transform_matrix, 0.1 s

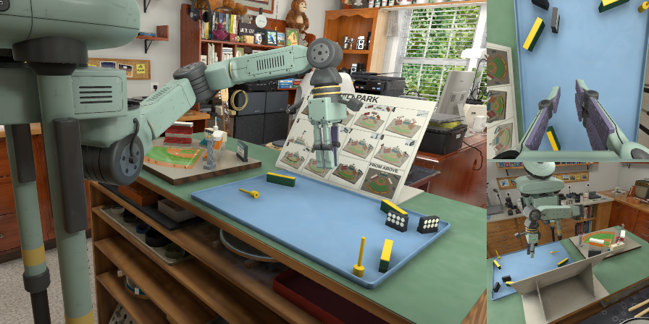R 666 -239 127, -1 -19 -98, -100 0 1, 26. Base. Camera -66 -699 349, 67 69 -27, 73 -68 5
matrix: 0.000 -1.000 -0.006 0.666 -0.981 0.001 -0.194 -0.239 0.194 0.006 -0.981 0.127; gripper: 0.026
base: 0.000 0.000 0.000

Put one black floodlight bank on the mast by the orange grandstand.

matrix: -0.045 -0.999 -0.007 0.678 -0.991 0.045 -0.128 -0.300 0.128 0.001 -0.992 0.117
